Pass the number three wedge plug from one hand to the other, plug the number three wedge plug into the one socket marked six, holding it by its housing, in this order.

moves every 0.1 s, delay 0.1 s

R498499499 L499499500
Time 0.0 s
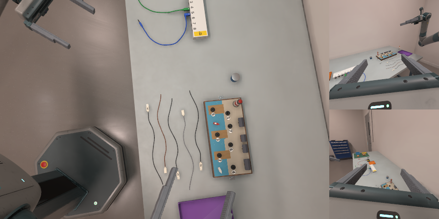C582 R522646233536524590591511461128e503707138 L438683341586516451453488413128e320723343

L502502495501501500500
L508507488501502500486
L516513480503506501500
R499499500 L522519473506511502477
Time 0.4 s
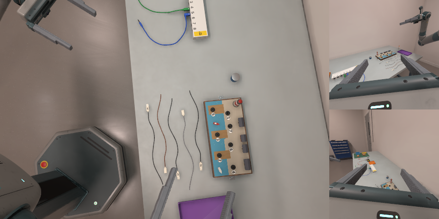C582 R522646233536524590591511461128e503707138 L440684339585516450451488413113e321724343

L528523467509516503500
L530527463511519504486
L532530461511520505500
L533531460512521505486
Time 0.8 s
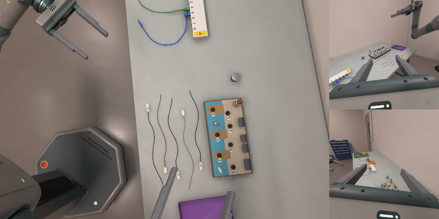C582 R523646233536524590591511461128e503707138 L449693328574524438437495423086e332723343

L533533459512521505500
L533534459512521505486
L533536460512521505500
L532537461512521505486
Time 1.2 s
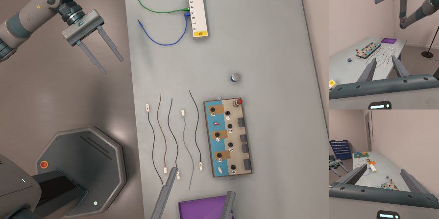C582 R523646233536524590591511461128e503707138 L461704315556537426420500440058e349720343

L531538462512521504500e559485487
L530539464512521504486e559484484
L528539466512520504500e559482482
L526540468512520505500
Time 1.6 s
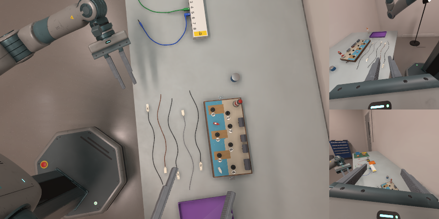C582 R523646233536524590591511461128e503707137 L473719301532550420406502465030e373713338

L524541471513520505500
L522543473512520504500
L519545476510516503500
L515546481507510502500
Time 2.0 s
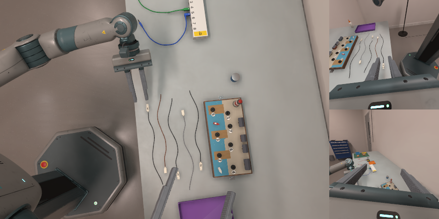C582 R523646233536524590591511461128e503707137 L480731292512561421401501485030e387708332

L510541487
L505532492
L501521497
L500510498
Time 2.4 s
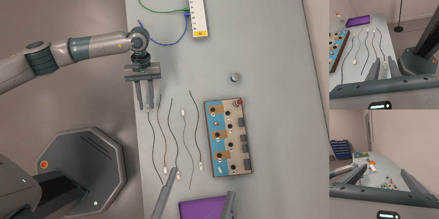C582 R522646233536524590591511461128e503707137 L484745288507564424400500491030e395707326

hold
L499500499
hold
hold
hold
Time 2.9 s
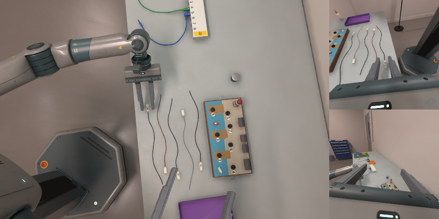C582 R522646233536524590591511461128e503707137 L484747287507564424400500491030e395708325

hold
L498498500
L497498500
hold
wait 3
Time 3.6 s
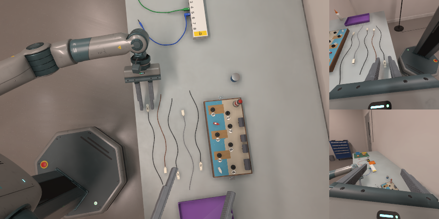C582 R522646233536524590591511461128e503707137 L484746288507564424400500491030e395708325

L499502500
L499506501500501500489
L499510502
L499510501
L499509501
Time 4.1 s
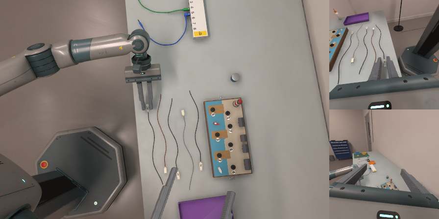C582 R522646233536524590591511461128e503707137 L484749288506564424400500492019e395708325

L499506500
hold
L498501500
hold
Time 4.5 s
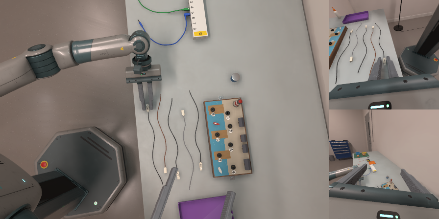C582 R522646233536524590591511461128e503707137 L484751288506564424400500492019e396708324

L498500500500500500481
hold
L499499500
hold
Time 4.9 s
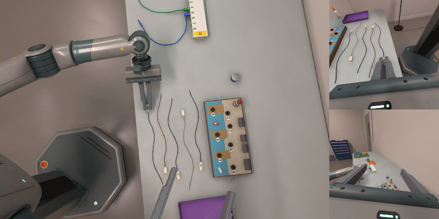C582 R522646233536524590591511461128e503707137 L484751288506564424400500492009e396708324

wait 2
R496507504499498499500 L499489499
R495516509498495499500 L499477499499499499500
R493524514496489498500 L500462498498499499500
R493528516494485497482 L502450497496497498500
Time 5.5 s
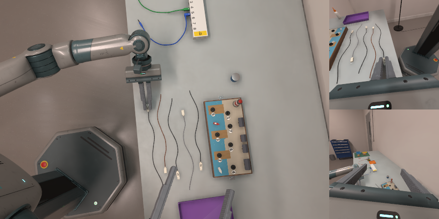C582 R522648234534524591592510463128e503708138 L484749288507564424400500491010e396708324

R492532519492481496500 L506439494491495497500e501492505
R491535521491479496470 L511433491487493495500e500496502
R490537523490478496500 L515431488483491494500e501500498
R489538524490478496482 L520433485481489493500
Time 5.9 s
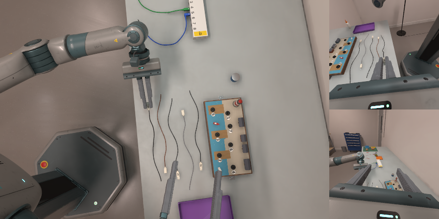C582 R520659240517531594598504481093e500713139 L486731287512558420401502486010e395705327

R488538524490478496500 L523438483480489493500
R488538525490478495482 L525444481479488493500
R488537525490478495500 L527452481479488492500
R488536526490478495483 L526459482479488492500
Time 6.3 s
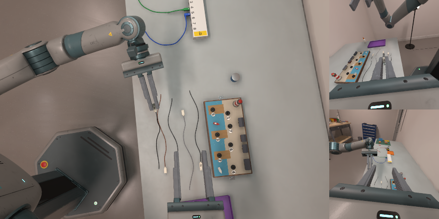C582 R517672248495541591600499506057e502712140 L494710282526539412404505474010e395707325

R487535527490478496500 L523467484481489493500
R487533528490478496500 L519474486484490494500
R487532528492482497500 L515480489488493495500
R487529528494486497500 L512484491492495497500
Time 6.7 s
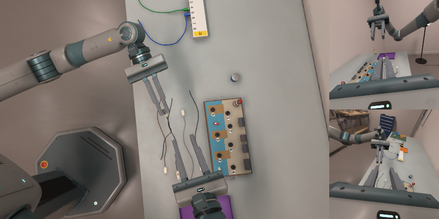C582 R513684258474552581595496532040e508705143 L502698276540517410408505460010e396713319

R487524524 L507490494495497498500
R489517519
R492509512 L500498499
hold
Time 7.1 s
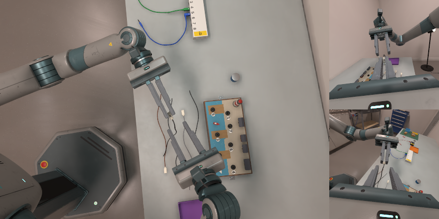C582 R510693266466557575590496544040e512702149 L506695274544509411410504456010e397715316

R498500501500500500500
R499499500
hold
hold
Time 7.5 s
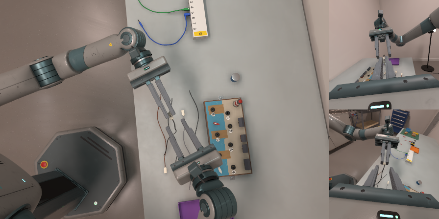C582 R509694268466557575590496544040e512703150 L506695274545509411410504456010e397715316

R497499501505500502490
R497500502511499505500 L498498499
R495502504515499507500
R495502506517499508494
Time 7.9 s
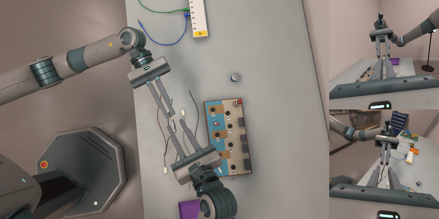C582 R509694268464553577590496544030e511706150 L506695274545509411410504456010e397715316

R494503508514499507500
R493503510510500505500 L498499500
R494503509
R495502506
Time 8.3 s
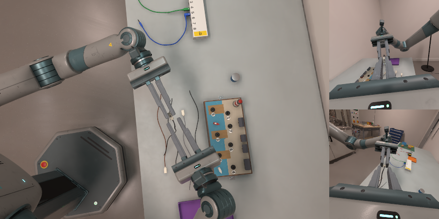C582 R508696271460536584589496545024e503719152 L506694274545509411410504456010e397715316

R496500503
hold
hold
R498499500500500500476
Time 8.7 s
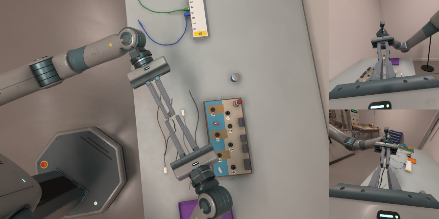C582 R507696272460535585590496544024e502721153 L506695274545509411410504456010e397715316

hold
hold
hold
hold
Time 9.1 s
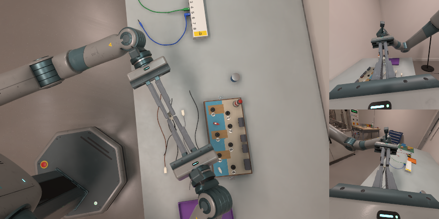C582 R506696272460535585590496544010e502721153 L506695274545509411410504456010e397715316

hold
hold
hold
R497498499
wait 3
L499499500500500500535
hold
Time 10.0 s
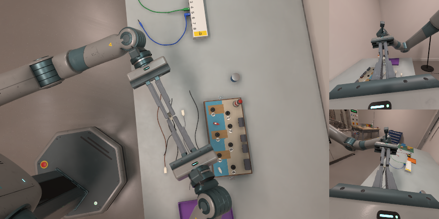C582 R506696272460535585590496544010e502721152 L506694274544509411410504456010e397715316

hold
hold
L498499501
L495498505
R499499499 L491498512
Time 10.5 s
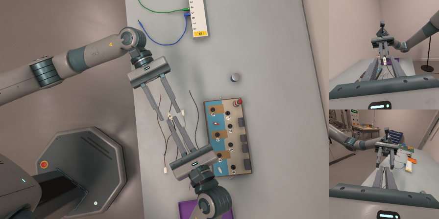C582 R506696272460535585590496544010e502721153 L506694274544509411410504456045e397715316

R504498497 L485497519
R510498494498499499500 L480497526
R521499489495497496500 L474497531
R530500485491496493500 L468497535e480504517
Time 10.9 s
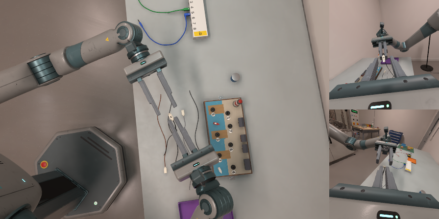C582 R508696272460535585589496544010e502720152 L502694279544509411410504456045e394715319

R538503482488494490500 L464498536
R542505480485493489500 L461498537
R545509480484492488500 L460498536
R547511480483492487500 L460498534
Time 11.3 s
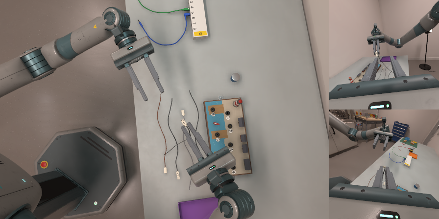C582 R519697266458548577586493551010e510709152 L492694291545509411411504455045e386717325

R548515480483492486500 L464499529
R549518480482493486500 L469498524
R548521481482493486500 L476499518
R546524483482493487500 L482499513
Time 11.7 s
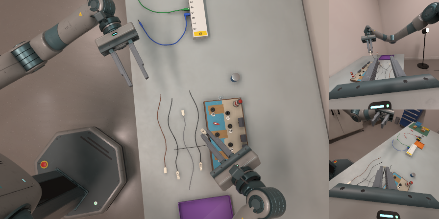C582 R537703259460570560579492561010e520692158 L479693303545509411411504455045e375719332

R544527485483492487500e515480528 L489499507
R541530487483492486500e514478525
R539533488483492486500e512479524
R536535488483492486500e509487525
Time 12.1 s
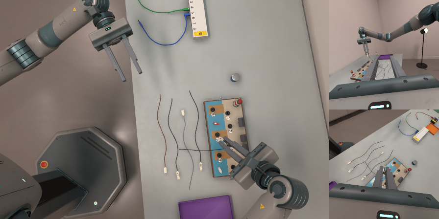C582 R551711255465583543572494569010e524687164 L476694305544509411410504456045e374719333

R532539490483492486500e508490525
R528543492484493487500e506495524
R521545494488495490500 L498499500
R515543495493497493500
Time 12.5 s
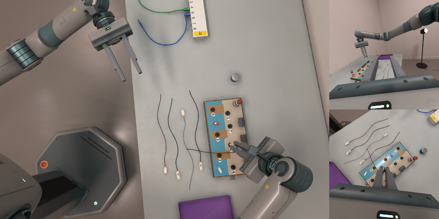C582 R562724251475594523565499576010e527683171 L476694305544509411410504456045e373719333

R508536497
R504527499499499498500
R501515500
hold
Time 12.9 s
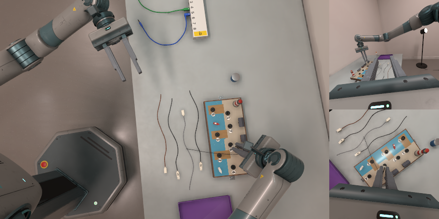C582 R567738250480597516563500578010e527686173 L476693305544509411410504456045e373719333

hold
hold
hold
R497501501
R496503502499500499500
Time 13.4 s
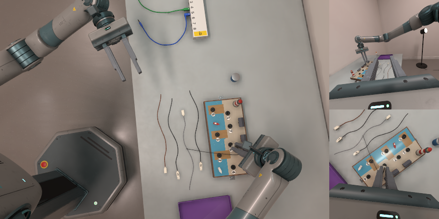C582 R567739250480597516563500578010e527686173 L476693305544509411410504456045e373719333

R496505503
R497504502
R498504501
R499504500
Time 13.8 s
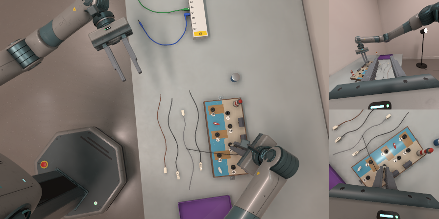C582 R566741251481597515563500578010e526686174 L476694306544509411410504456045e373719333

R499504499
R499504499
R498504500
R498505500
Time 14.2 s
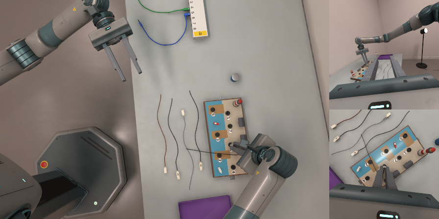C582 R566743251481597515563500578010e526687174 L476693305544509411410504456045e373719333

R498507500
R498509500
R498512500
R498514500
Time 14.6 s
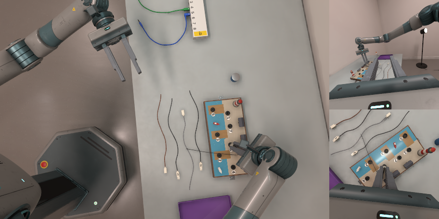C582 R566743251481597516563500578010e526687174 L475693305544508411410504456045e374719333

R497516500
R497512500
R498509500
hold
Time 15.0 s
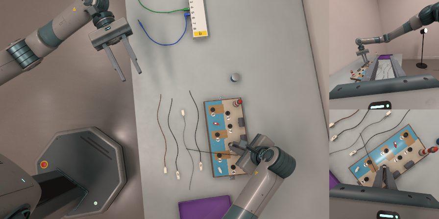C582 R566745251480597516563499578010e526688174 L476693305544509411410504456045e374719333

hold
hold
R498505499
R498501499
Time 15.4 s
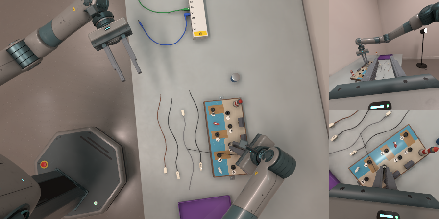C582 R566745251480597516563499578010e526688174 L475693305544509411410504456045e374719333

R498499499
R498498499
hold
hold
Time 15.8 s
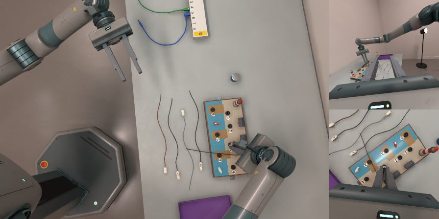C582 R566745251481597516563500578010e526688174 L476694306544509411410504456045e374719333

hold
hold
R499498499500500500520
hold
hold
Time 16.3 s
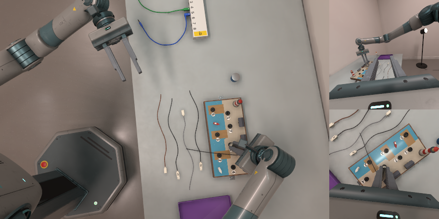C582 R566745251481597516563500578027e526688174 L476693306544509411410504456045e373719333

hold
R498497500
R498493500
R498486500
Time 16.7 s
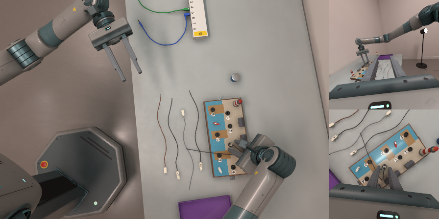C582 R567745251481597516563500578030e526688174 L476693305544509411410504456045e373719333

R499474499
R501463498
R503452497
R503447495
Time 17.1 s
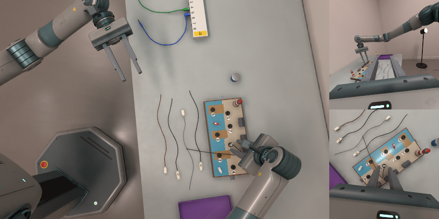C582 R567736251481597516563500578030e527685174 L476693305544509411410504456045e373719333

R503448495e507475506
R503453495e507473505
R503463496e506474504
R502473496
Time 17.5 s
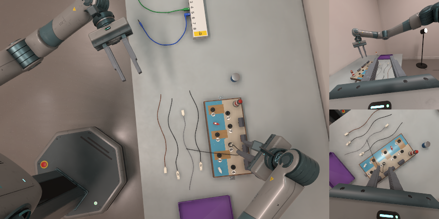C582 R568720249481597516563500578030e529677174 L476694305544509411410504456045e373719333

R501484498
hold
hold
R498498500
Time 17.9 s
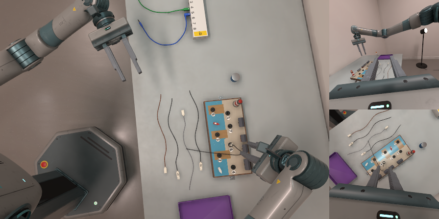C582 R569715248481597516563500578030e530673174 L476693305544509411410504456045e373719333

hold
hold
hold
hold
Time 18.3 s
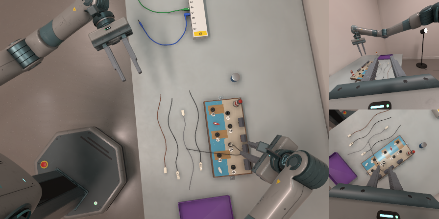C582 R569715249481597516563500578030e530673174 L476693305544509411410504456045e373719333

hold
hold
hold
hold
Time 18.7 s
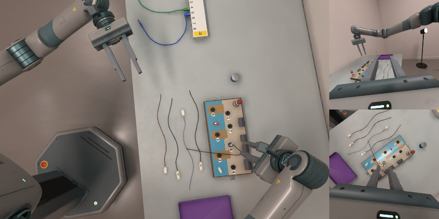C582 R569715249481597516563500578030e530673174 L476693305544509411410504456045e373719333

done
